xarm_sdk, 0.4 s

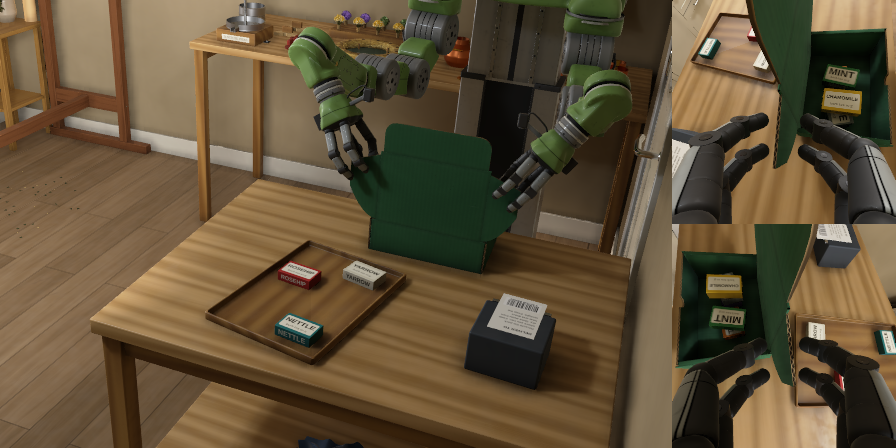R 733 -144 177, 25 56 -79, 97 -13 21, 32, tips 18 -24 146, 18 24 146, -18 24 146, -18 -24 146. L 727 143 177, 27 -55 -79, -96 -17 -21, 31, tips 18 23 147, 18 -24 147, -18 -24 147, -18 24 147. Base. Camera 2108 322 808, -83 -31 -46, -37 93 5
right.set_servo_cartesian([732.9, -143.8, 176.7, 165.2, -35.2, 91.1])
right.set_gripper_position(214)
right.move_thumb(18.4, -24.2, 146.1)
right.move_index(18.4, 23.5, 146.3)
right.move_middle(-18.4, 23.6, 146.3)
right.move_ring(-18.4, -23.8, 146.4)
left.set_servo_cartesian([727.4, 143.4, 176.9, -165.1, -35.1, -88.8])
left.set_gripper_position(210)
left.move_thumb(18.4, 23.5, 146.8)
left.move_index(18.4, -23.6, 146.5)
left.move_middle(-18.4, -23.6, 146.6)
left.move_ring(-18.4, 23.6, 146.6)
base.move(0.0, 0.0, 0.0)

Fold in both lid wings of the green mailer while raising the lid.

right.set_servo_cartesian([733.0, -143.9, 177.1, 165.2, -35.2, 91.1])
right.set_gripper_position(139)
right.move_thumb(18.4, -17.8, 146.1)
right.move_index(18.4, 17.4, 146.3)
right.move_middle(-18.4, 17.4, 146.3)
right.move_ring(-18.4, -16.3, 146.4)
left.set_servo_cartesian([727.4, 143.3, 177.0, -165.1, -35.1, -88.8])
left.set_gripper_position(112)
left.move_thumb(18.4, 15.2, 146.8)
left.move_index(18.4, -15.8, 146.6)
left.move_middle(-18.4, -15.8, 146.6)
left.move_ring(-18.4, 15.8, 146.6)
base.move(0.0, -0.1, 0.0)
